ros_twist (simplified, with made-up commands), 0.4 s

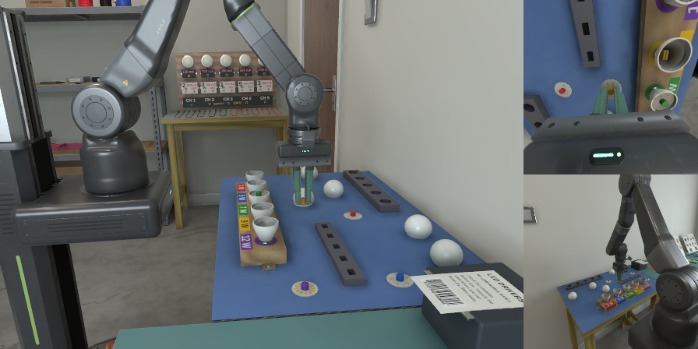R 484 -123 861, 0 0 -100, -100 1 0, 11. Base. Camera 316 -899 1148, 10 95 -29, 99 -11 -2

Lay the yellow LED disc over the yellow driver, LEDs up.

twist: {linear: {x: -0.169, y: -0.093, z: 0.102}, angular: {x: 0.00, y: 0.00, z: 0.00}}
gripper: {position: 0.008}
cmd_vel: {linear: {x: 0.000, y: 0.000}, angular: {z: 0.000}}
